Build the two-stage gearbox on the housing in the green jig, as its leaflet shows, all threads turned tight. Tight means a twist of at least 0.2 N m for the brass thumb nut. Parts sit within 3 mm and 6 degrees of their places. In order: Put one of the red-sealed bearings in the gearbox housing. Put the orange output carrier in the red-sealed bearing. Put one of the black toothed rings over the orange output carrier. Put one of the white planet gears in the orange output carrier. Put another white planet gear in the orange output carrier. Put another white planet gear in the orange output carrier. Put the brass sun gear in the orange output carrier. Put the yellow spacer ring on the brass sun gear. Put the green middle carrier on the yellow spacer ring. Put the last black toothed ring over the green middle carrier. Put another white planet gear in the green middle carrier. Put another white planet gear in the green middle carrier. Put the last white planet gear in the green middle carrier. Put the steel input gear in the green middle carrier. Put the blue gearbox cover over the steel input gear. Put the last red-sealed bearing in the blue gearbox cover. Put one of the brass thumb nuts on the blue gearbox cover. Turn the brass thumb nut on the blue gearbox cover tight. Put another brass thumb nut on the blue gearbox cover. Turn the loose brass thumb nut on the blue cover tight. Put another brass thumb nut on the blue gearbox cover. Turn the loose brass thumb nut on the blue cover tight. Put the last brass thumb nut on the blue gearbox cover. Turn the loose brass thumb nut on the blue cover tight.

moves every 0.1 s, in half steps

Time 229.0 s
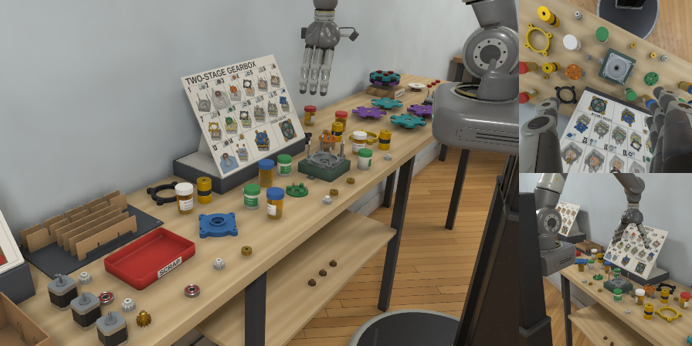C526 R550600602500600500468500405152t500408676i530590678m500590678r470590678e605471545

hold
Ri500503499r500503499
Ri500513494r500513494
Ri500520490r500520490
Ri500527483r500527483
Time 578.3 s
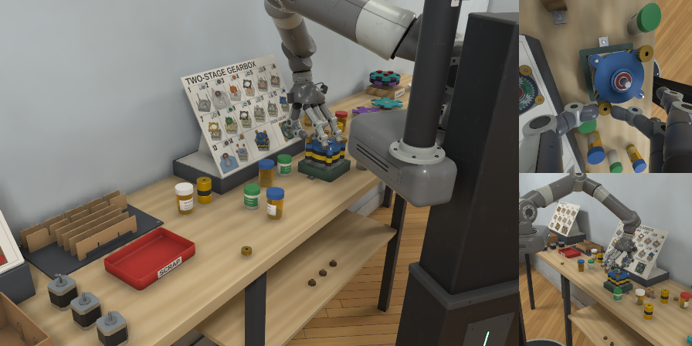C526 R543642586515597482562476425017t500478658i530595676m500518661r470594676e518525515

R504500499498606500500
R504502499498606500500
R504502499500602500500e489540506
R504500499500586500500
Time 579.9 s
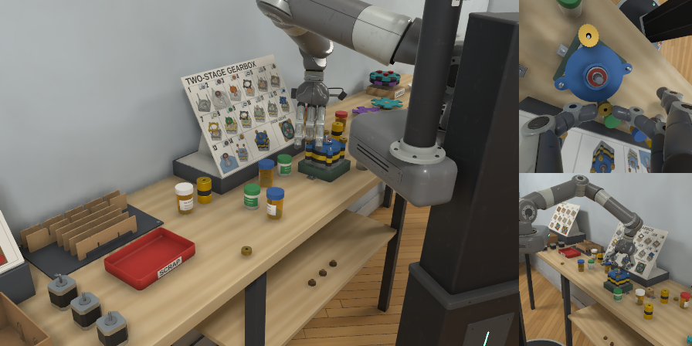C526 R543642586498597476496476403022t500475658i530595676m500521661r470594676e517532518

R500500500500392500500t500498500i500505497m500503500r500506497e500480488
R500500500500390498500t500501500i500516492r500516491
R498500498502392498500t500501500i500517491m500501499r500517491
R498498498502392500500i500519488m500500499r500516490
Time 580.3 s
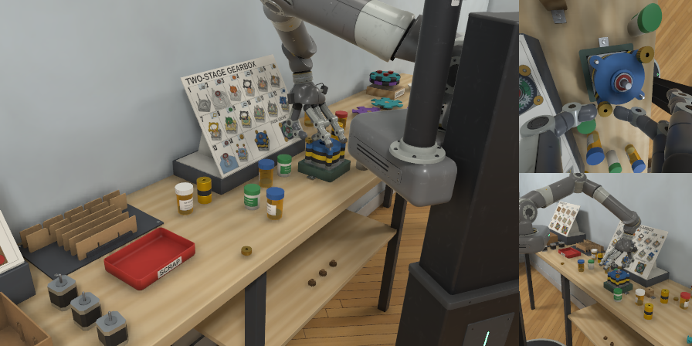C526 R543642586517597483570476433025t500475658i530610668m500523660r470610668e516527514

R500498498500392500500i500514489r500513491
R500498500500392500500i500511491r500512491
R500500500502392500500
R500500498502390500500r500504496
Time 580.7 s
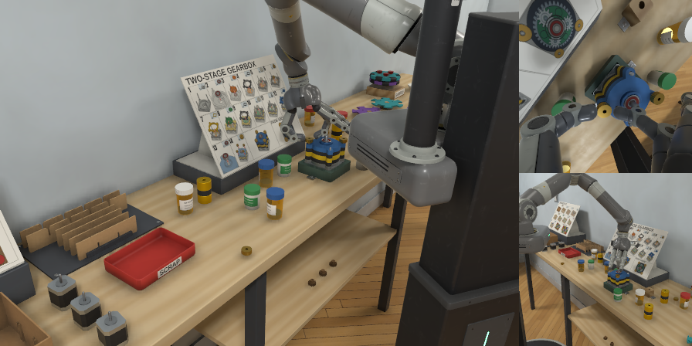C526 R544642587523597501597477508024t500475658i530623658m500523660r470624658e519516508

R499498496502390500500i500502499
R502498498502392500500r500501499
R504500497502392500500
R504500499502396500500
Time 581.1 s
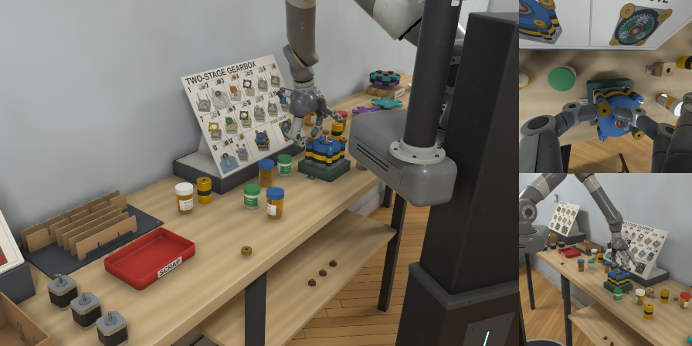C526 R543642587514597519558476578024t500475658i530625657m500523660r470625657e530501509

R502498500500408500500
R502498500500420500500
R502500500500426502500
R502500500500430502500
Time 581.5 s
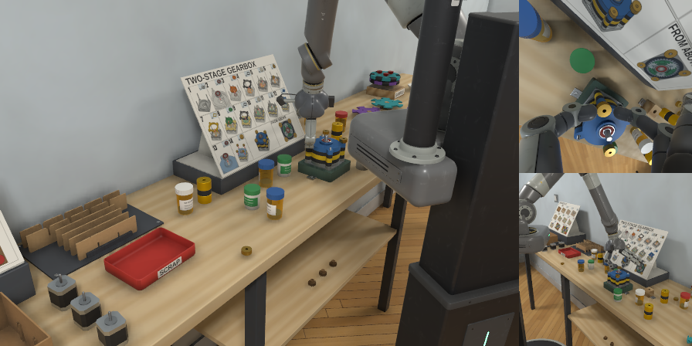C526 R543642587501597525500475597025t500475658i530625657m500523660r470624657e548490519

R504498501498432500500t500501499
R504500501498434500500
R502500502498434502500
R504500501498434502500
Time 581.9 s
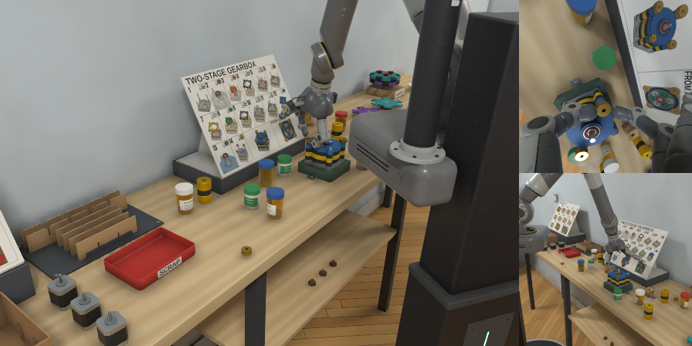C526 R543642587489597522451475584024t500475658i530625657m500523660r470624657e567487529

R504500501498434502500
R502500502498436502500
R502502502498440500500t500501500
R502502502498460500500
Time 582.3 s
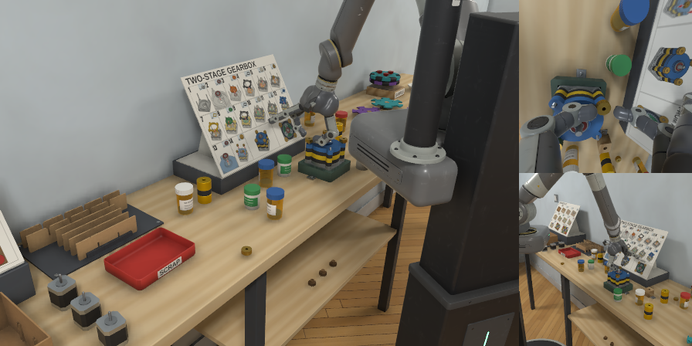C526 R543642587480597514418476552024t500475658i530625657m500523660r470624657e583488537

hold
R500500500498498502500
hold
hold
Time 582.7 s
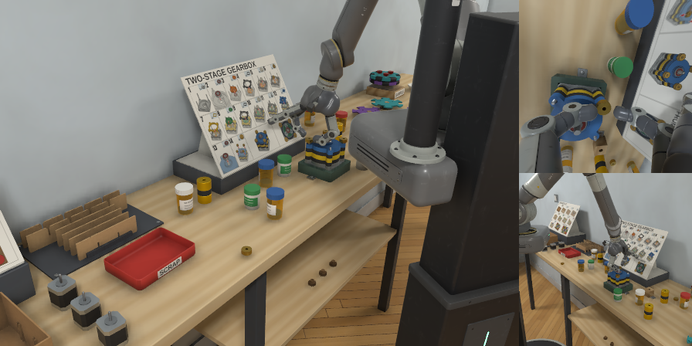C526 R543642587479597513417475549024t500475658i530625657m500523660r470624657e587489538

Rm500498500
Rt500499500m500495500
hold
Rm500495500
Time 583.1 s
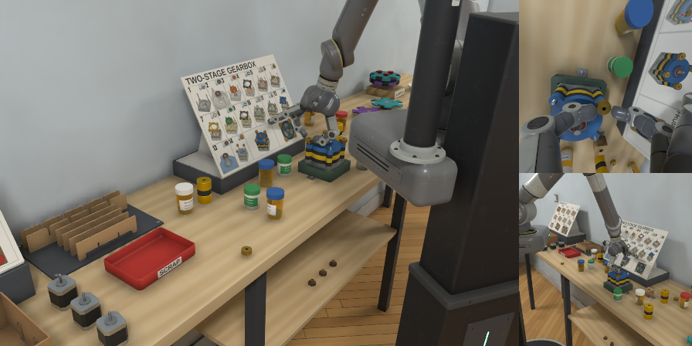C526 R543642587479597513417475549021t500475658i530625657m500519660r470624657e587489538

Rm500495500
Rm500495500
Rt500501500m500495500
Rt500502499i500499501m500498498r500499501
Rt500504499i500496504m500495497r500495504
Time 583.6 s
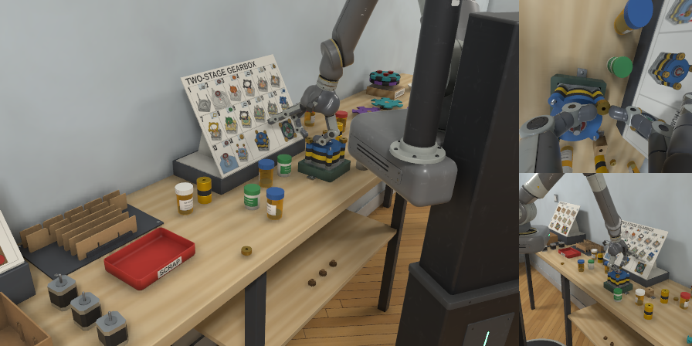C526 R543642587479597513417475549017t500475658i530624657m500516661r470624658e587489538

Rt500506498i500493506m500493495r500493506
Rt500505498i500491507r500492506
R502500500500504500500t500506498i500490507m500491495r500492506
R500500500500512500500i500494505r500492506
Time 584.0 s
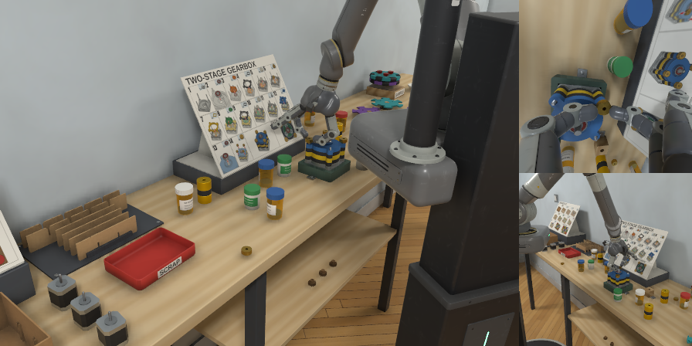C526 R543642587479597513418475552017t500476658i530609670m500516661r470614665e587489538

R500500498500528500500i500498501r500492505
R500500498500548500500r500492505
R500502498500562500500i500499501r500492505
R498502498500568500500i500495503r500492505
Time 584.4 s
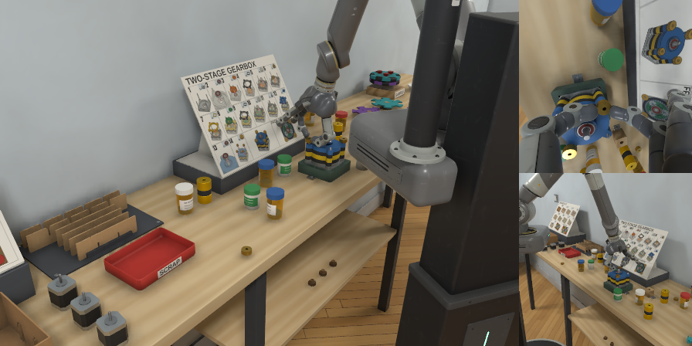C526 R543642587485597520444475579017t500476658i530608670m500516661r470605672e577487534

R498500500500570500500r500492505
R498500500500572500500i500498501r500494503e415504459
R498502500500574500500i500498501m500490495e419510460
R498502500500576500500
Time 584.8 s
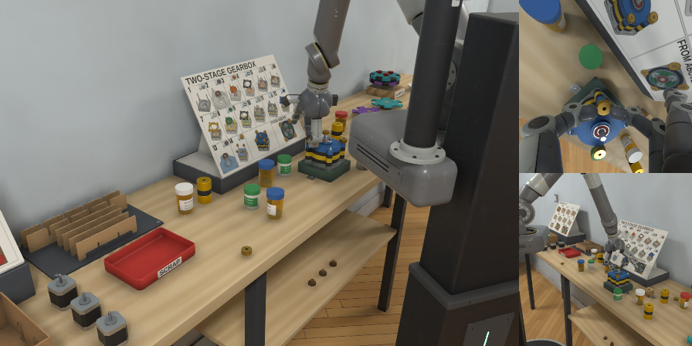C526 R544642587498597524495476597017t500476658i530603673m500516661r470597675e559488525

R496502501500578498500i500497501r500498501
R496502501500582498500e410532454
R496502501500588500500i500497501r500498501
R496502503500596500500i500495502
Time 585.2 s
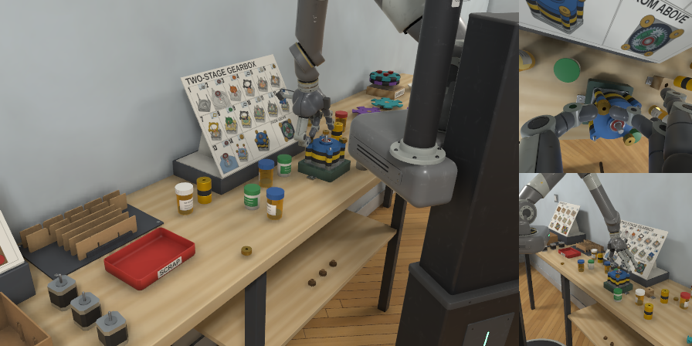C526 R544642587513597519556477580017t500476658i530600674m500516661r470596676e541494515

R496502503502602498500
R496502503502606498500i500496502r500499500
R498502502500606500500
R499502504500604500500
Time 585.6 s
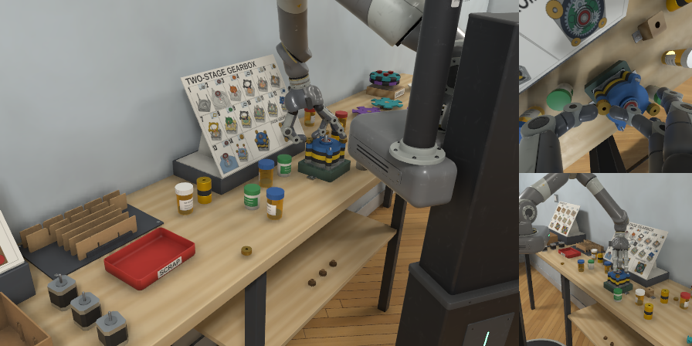C526 R544642586523597503596477515017t500476658i530595676m500516661r470594677e525507510

R499502504500604500500
R499502504500606500500
R501502504500606500500
R501502504500606500500
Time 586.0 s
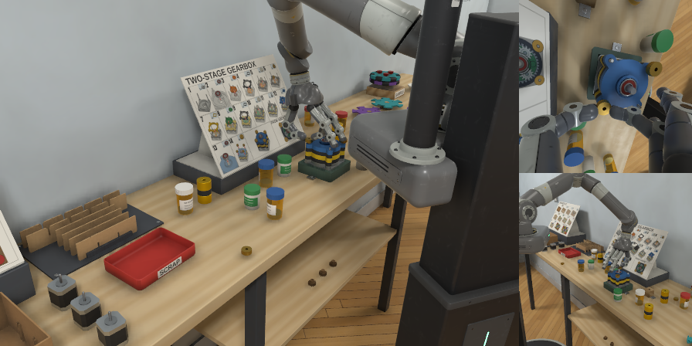C526 R543642586519597485577476440017t500476658i530595676m500516661r470594676e520519514

R503502504500606500500
R503502504500606500500
R503502504498606500500
R504502501498606500500e492536512
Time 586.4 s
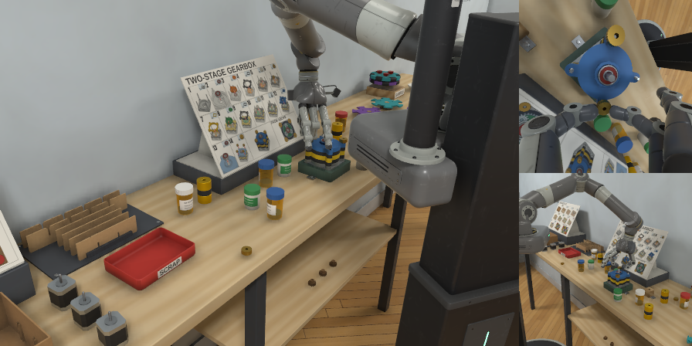C526 R543642586502597476509476403017t500476658i530595676m500516661r470594676e520526519

R504502501500596500500
R504502499500578500500
R504502499500552500500
R504502499498522500500
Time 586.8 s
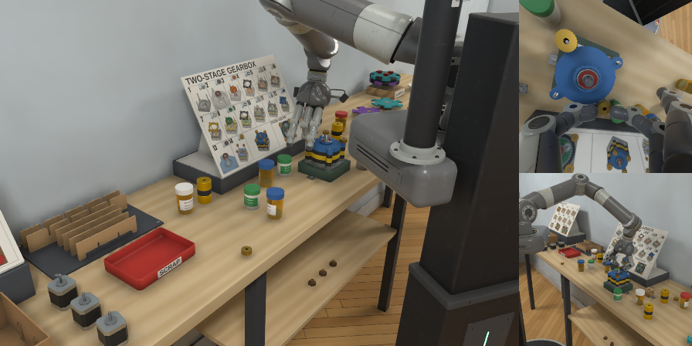C526 R543642586490597478461476411017t500476658i530595676m500516661r470594676e518530519

hold
R504502499500500500500
hold
hold
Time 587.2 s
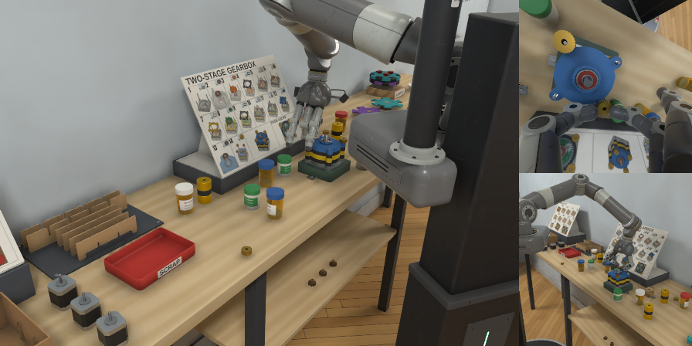C526 R543642586490597479461476411017t500476658i530595676m500516661r470594676e518530519

R500500500
hold
hold
hold
R502500500500498500500t500503499m500494497
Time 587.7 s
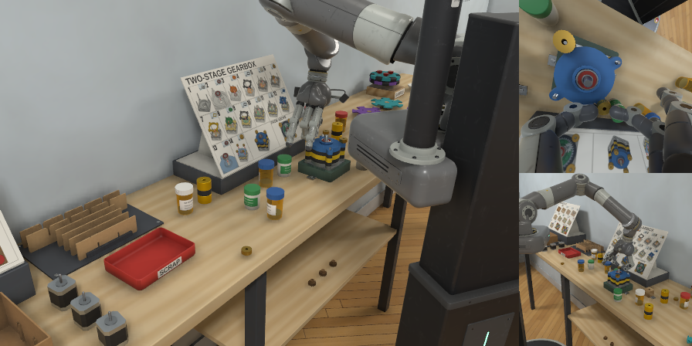C526 R543642586490597478461476411017t500476658i530595676m500516661r470594676e518531519

R504502499500494500500t500501499m500498499
R504502499500486500500t500499500m500501500
R504502499500472500500t500497500m500503500
R502502500500438500500t500496500m500504500
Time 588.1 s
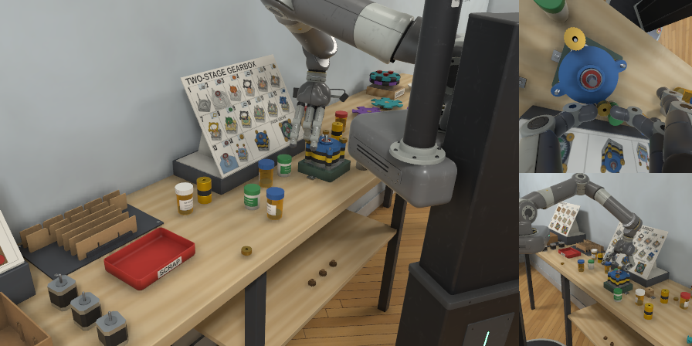C526 R544642586494597477478476405020t500475658i530595676m500518661r470594676e518530519

R500500500500406498500t500496500m500504500
R498500500500394498500t500499500i500504498m500504500r500504498
R498500500500390500500t500501500i500516491r500516491
R498498498500390500500t500502500i500517491m500502499r500517491
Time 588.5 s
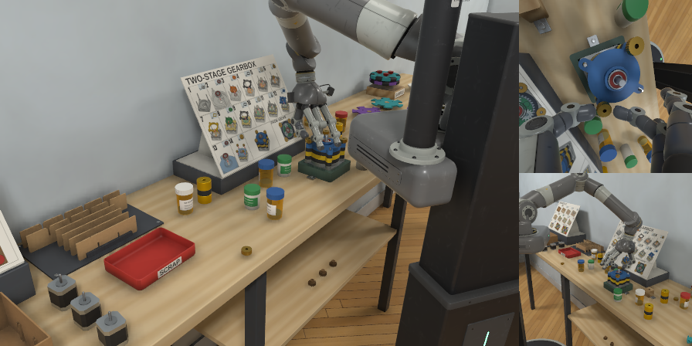C526 R544642586513597480554476420026t500473658i530604672m500522661r470604672e520525518

R498498498500392500500t500502500i500516490r500516490
R498500498502392500500i500515489m500500499r500514490
R500500500502392500500i500511491r500512491
R500498498502392498500i500508493r500509493
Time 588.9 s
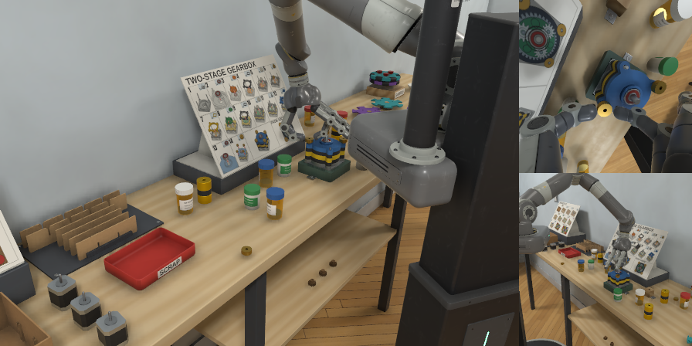C526 R544642587523597496596476487025t500475658i530622660m500523660r470622659e521516512

R502498498502392498500
R502500498502392500500
R502500500500392500500i500501499r500501499
R502498500500392500500
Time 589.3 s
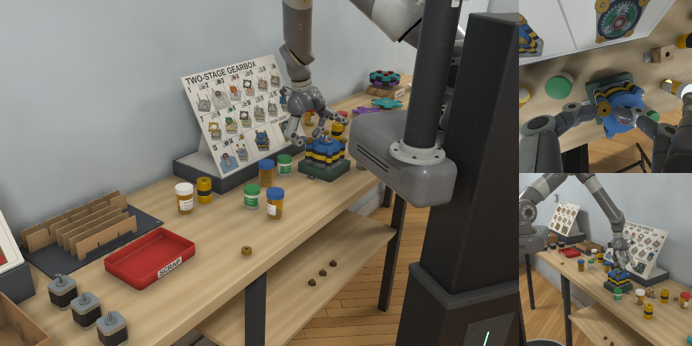C526 R544642587518597515573476564025t500475658i530624657m500523660r470624657e529503510

R502498498500394500500
R502498498500404502500
R502500500500416502500
R502500500500422502500
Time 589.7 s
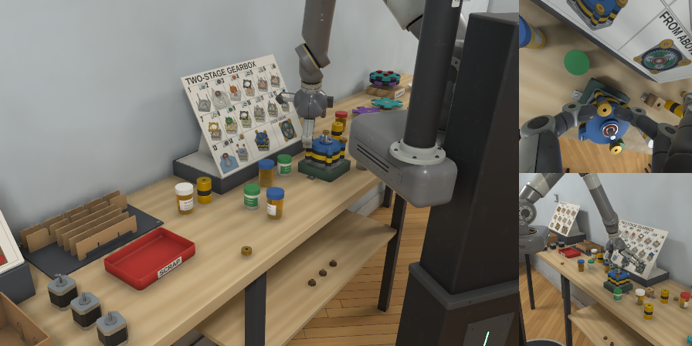C526 R543642587503597524512476596025t500475658i530624657m500523660r470625657e547491518

R502500500500426502500
R502498502500430500500
R504500499498432500500
R502500500498432502500
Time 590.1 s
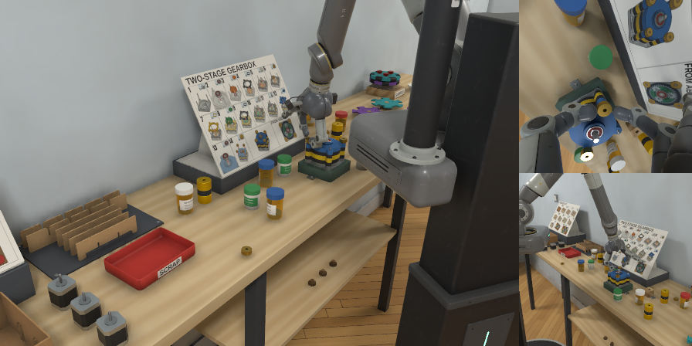C526 R543642587491597523459476588025t500475658i530624657m500523660r470625657e565487528

R502500502498432502500
R504500501498432500500
R504502499498436500500
R502502500498446502500
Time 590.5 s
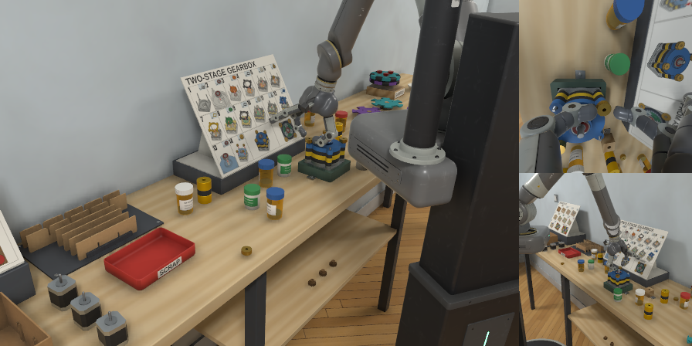C526 R543642587481597515421476556025t500475658i530624657m500523660r470625657e583488536

R502502502498470502500
hold
hold
R500500498498502500500
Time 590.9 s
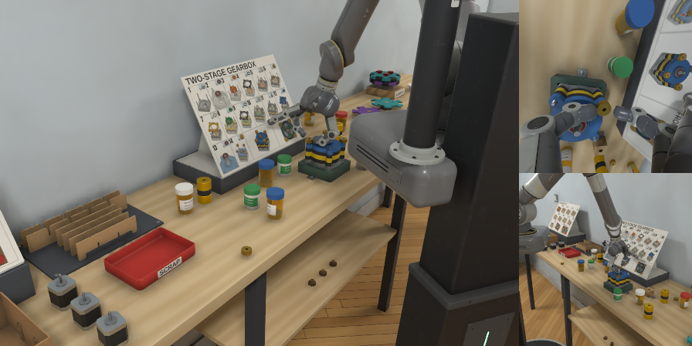C526 R543642587479597513417475549025t500475658i530624657m500523660r470625657e589490539

R502500500
hold
hold
Rt500501500m500499500
Rt500505500m500495500
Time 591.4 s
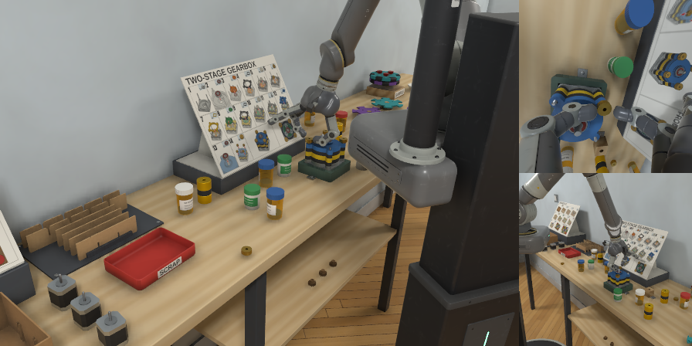C526 R543642587479597513417475550024t500475658i530624657m500522660r470625657e589490539

hold
R500500498t500501500m500495500
Rt500499500m500495500
Rt500501499m500498499
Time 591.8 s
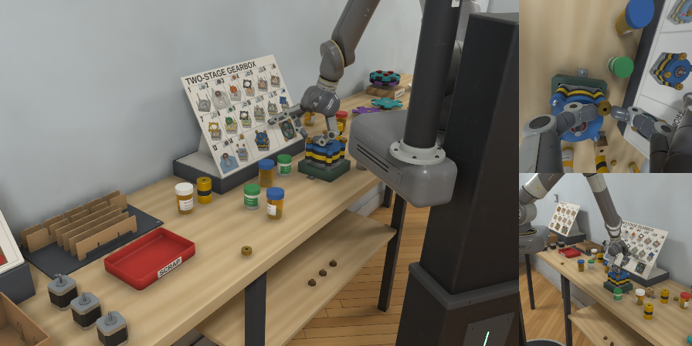C526 R543642587479597513417475550018t500476658i530624657m500518661r470625657e589490539

Rt500503498i500496504m500496497r500496504
Rt500505497i500493506m500494496r500493506
Ri500493506m500493496r500493506
R500500500500504500500t500506498i500492506m500492496r500492506
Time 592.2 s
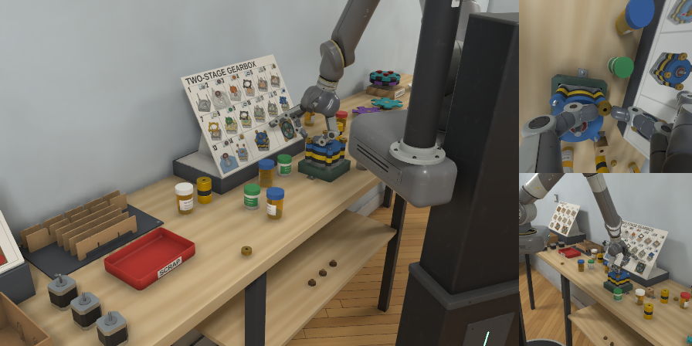C526 R543642587479597513417475550018t500477658i530618663m500518660r470618663e589490539

R500500500500510500500i500492506r500492506
R500500500500526500500i500492506r500492506
R500500500500548500500i500492505r500492505
R498500500500562500500i500492505r500492505
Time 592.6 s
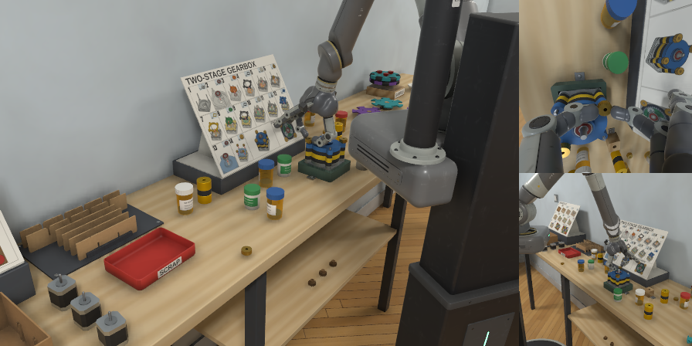C526 R543642587483597518433476571018t500477658i530608670m500518660r470608670e583488536

R498500500500568500500i500492505r500494504
R498500500500568500500i500492505r500494504
R498500500500570500500
R498500500500570498500i500497501r500499500
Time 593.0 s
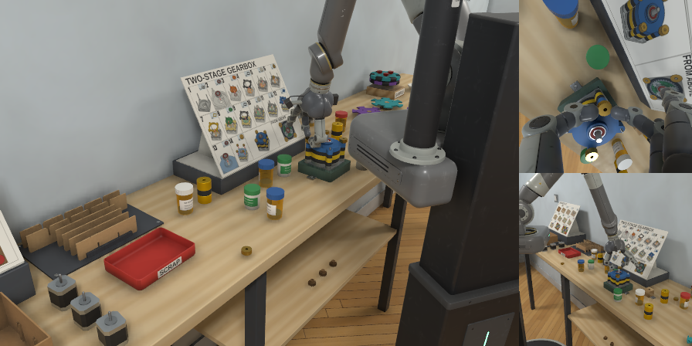C526 R543642587494597523479476595018t500477658i530599675m500518660r470601674e565487528

R498500500500570498500
R498500500502574500500
R500500500502578500500i500497501r500497501
R500500502500580498500
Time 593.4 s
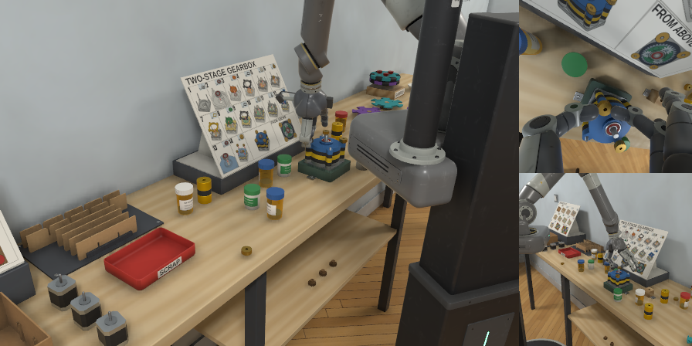C526 R543642587508597522535476591017t500477658i530597675m500518660r470600674e546492518

R500500502500590498500i500496501r500496502
R500500502502600500500i500498501r500495502e418556462
R500502502502604500500
R500502502500604500500
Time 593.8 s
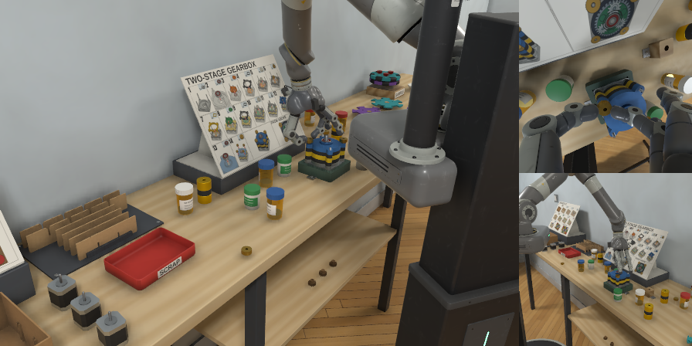C526 R544642586521597510588476541017t500477658i530595676m500518661r470595676e528503510

R500500502500604498500
R502500502500604498500
R502502502500604500500
R502502502500606500500
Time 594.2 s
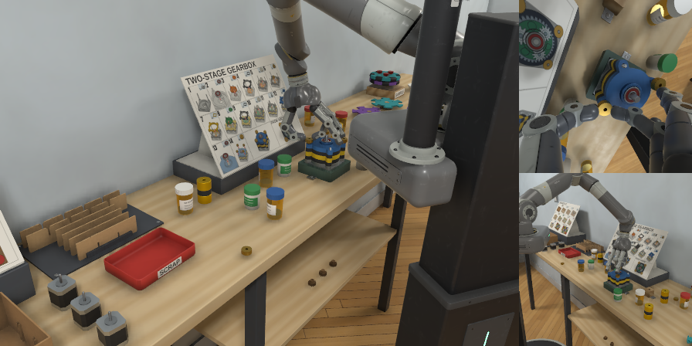C526 R543642586522597491590476464017t500477658i530595676m500518661r470595676e520517511

R502500502500604500500
R504500499500604500500
R504502499500606500500
R504502499498606502500
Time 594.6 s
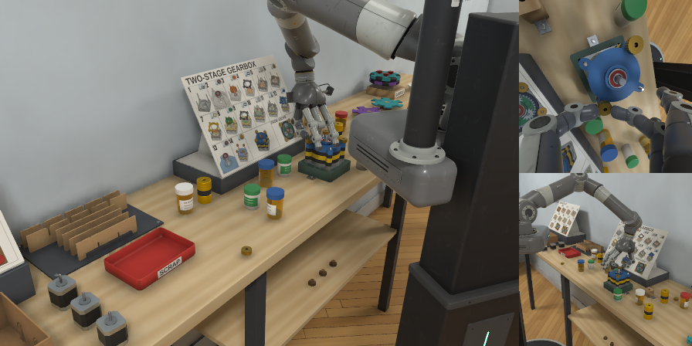C526 R543642586509597478535476409017t500477658i530595676m500518661r470595676e519525517

R504502499498604502500
R502502500500600500500
R502500498500584500500
R502500498500562500500
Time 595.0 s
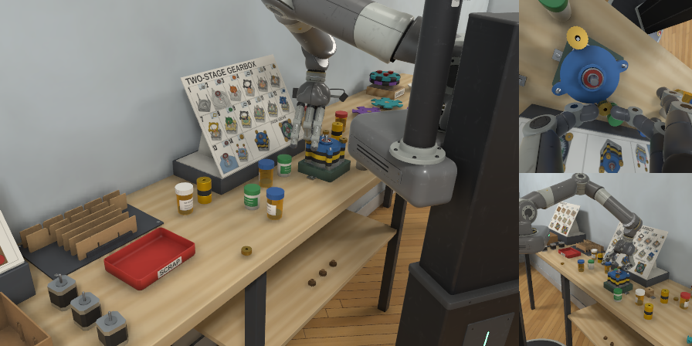C526 R543642586492597478469476408017t500477658i530595676m500518661r470595676e518529519

R500502500498534500500
R500500500
hold
hold
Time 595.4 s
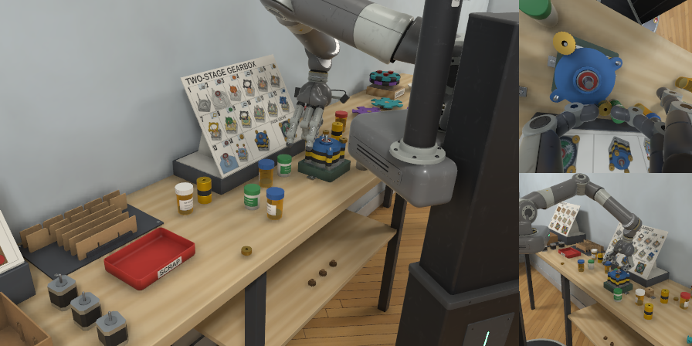C526 R543642586490597478460476412017t500478658i530595676m500518661r470595676e518530519

R500500498500498500500t500502499m500495498
R500500498500494500500t500501500m500499500
R500500500500484500500t500498500m500502500
R500500500500470500500t500497500m500504500
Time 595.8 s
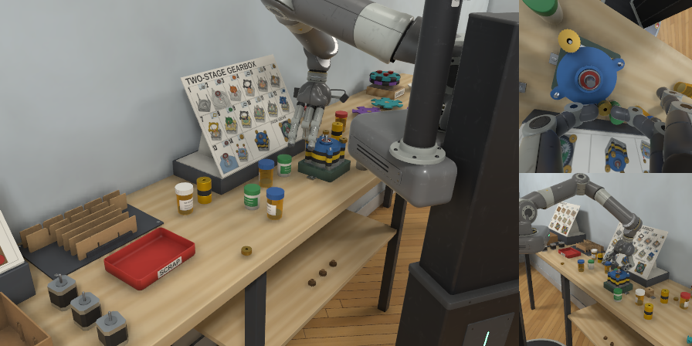C526 R543642586491597477466476409018t500477658i530595676m500518661r470595676e518530519

R500502500500438500500t500496500m500504500
R500502500500406500500t500498500i500502499m500504500r500502499
R500498500500394500500t500500499i500515492m500502500r500515492
R500498500502392500500i500517491r500517491
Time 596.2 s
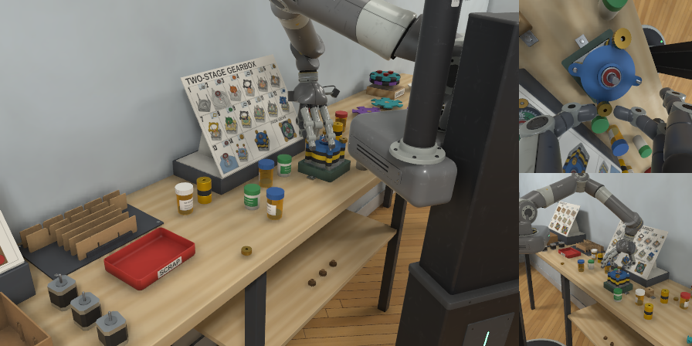C526 R544642586508597477536476410025t500474658i530603672m500523661r470603672e520526519

R500498500502390500500t500501500i500516490r500516490
R498500498502390498500i500515489m500500499r500515489
R498500498502392498500i500513490r500513490
R500500498500392500500
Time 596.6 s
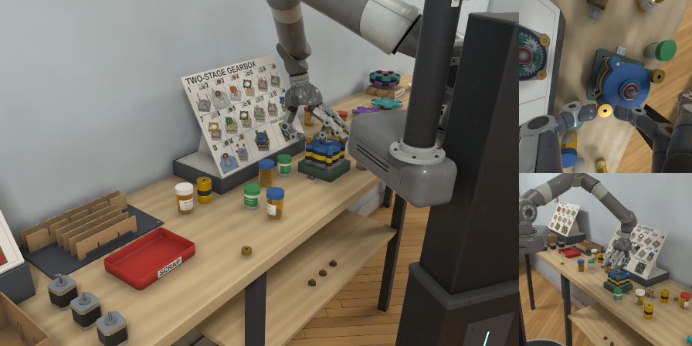C526 R544642586522597492592476467024t500475658i530622660m500523660r470621659e520518513

R500498498500392500500r500505496
R502498498502392500500i500502498
R502500498502392500500
R502500498502392500500
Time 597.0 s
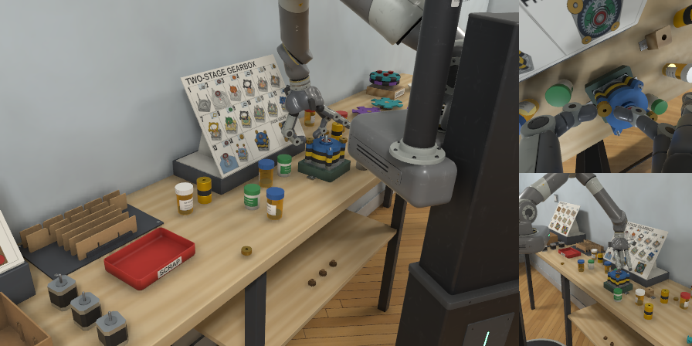C526 R544642587521597511585476547024t500475658i530624657m500523660r470625657e526506510

R502498500502392500500
R502498500502394500500
R502500500500404500500
R502500500500416500500
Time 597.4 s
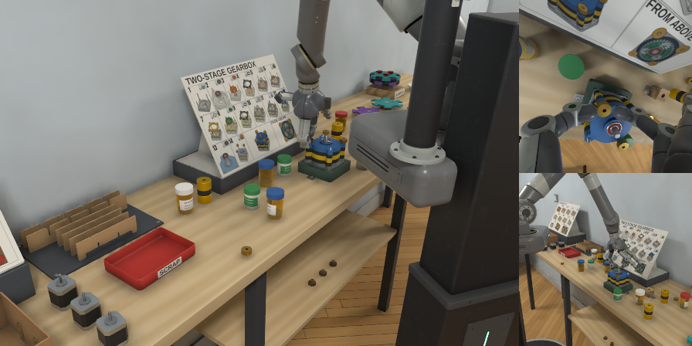C526 R543642587507597523526475593024t500475658i530625657m500523660r470625657e542493516

R504500499500422502500
R504498499498428502500
R504498501498430502500
R502500502498430500500
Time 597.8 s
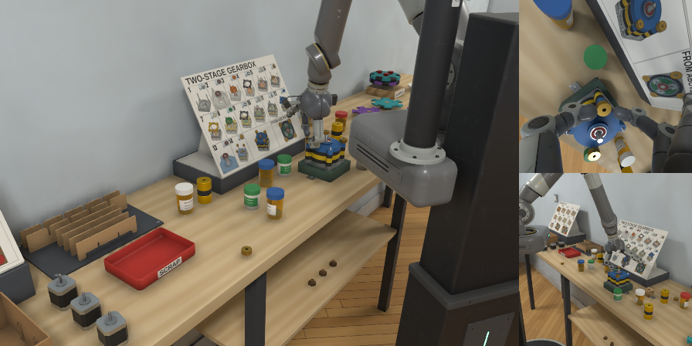C526 R543642587493597524471475592024t500475658i530625657m500523660r470625657e561488526

R502500500498432500500t500500499
R502500500498432502500
R504500501498434502500t500501499
R505502503498438502500
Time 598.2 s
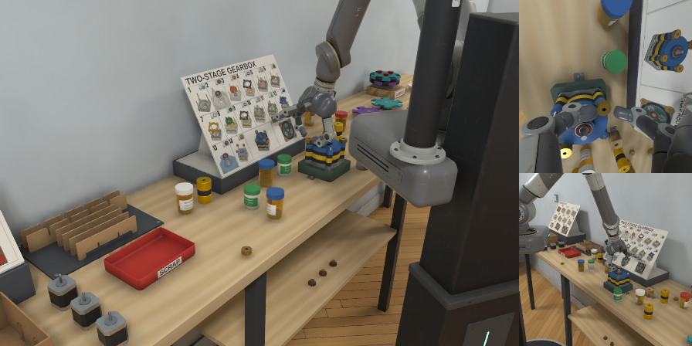C526 R543642587484597518432476569024t500475657i530625657m500523660r470625657e579488535

R502502502498446500500
R502502500498470500500
R502502500t500500501
R502502500498500502500
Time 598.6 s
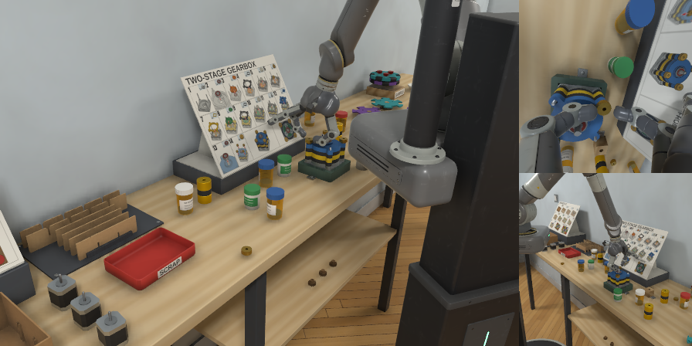C526 R543642587479597513417476549024t500475658i530625657m500523660r470625657e589490539

hold
hold
hold
Rt500501500m500499500
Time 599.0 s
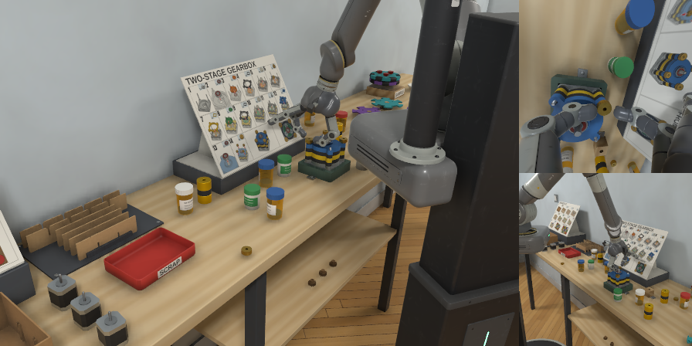C526 R543642587479597513417475549025t500475658i530625657m500523660r470625657e590490539

Rt500505499m500495500
R500500500500502498500
R500500500500506498500t500500499m500495500
R498498500500514500500t500499500m500495500
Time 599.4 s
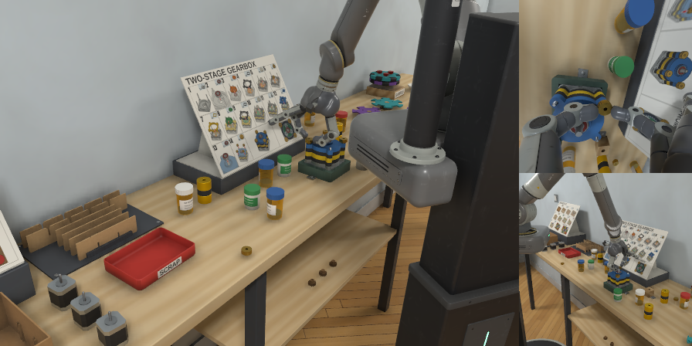C526 R543642587480597513418476552018t500476658i530625657m500518660r470625657e588490539

R498500500500534500500t500500499m500499499
R500500500500554500500t500503499i500497503m500497498r500497503
R498500498500566500500t500505498i500493506m500495497r500493506
R498500498500570500500t500505498i500493506m500494497r500493506
